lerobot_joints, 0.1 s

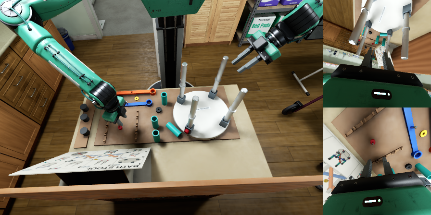R joints 81 52 -113 99 82 -59 -17, 542 -300 118, -2 6 -100, -92 39 4, 32. L joints 78 71 -89 123 110 -49 -36, 477 203 331, 7 -68 -73, 97 20 -9, 34. Torso joints 777. Base. Camera 916 -107 766, -54 0 -84, 8 100 -5
{"right_j1.pos": 80.8, "right_j2.pos": 52.0, "right_j3.pos": -112.9, "right_j4.pos": 99.5, "right_j5.pos": 81.7, "right_j6.pos": -59.3, "right_j7.pos": -16.8, "right_grip.pos": 29, "left_j1.pos": 78.2, "left_j2.pos": 71.0, "left_j3.pos": -88.7, "left_j4.pos": 122.6, "left_j5.pos": 109.9, "left_j6.pos": -49.0, "left_j7.pos": -36.3, "left_grip.pos": 31, "t1.pos": 777.2, "forward.pos": 0.0, "left.pos": 0.0, "turn_left.pos": 0.0}

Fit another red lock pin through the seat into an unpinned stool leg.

{"right_j1.pos": 78.9, "right_j2.pos": 53.8, "right_j3.pos": -114.5, "right_j4.pos": 98.5, "right_j5.pos": 77.9, "right_j6.pos": -58.3, "right_j7.pos": -8.9, "right_grip.pos": 29, "left_j1.pos": 80.6, "left_j2.pos": 65.0, "left_j3.pos": -84.8, "left_j4.pos": 120.1, "left_j5.pos": 115.5, "left_j6.pos": -52.3, "left_j7.pos": -42.7, "left_grip.pos": 31, "t1.pos": 777.9, "forward.pos": 0.1, "left.pos": 0.0, "turn_left.pos": 0.0}
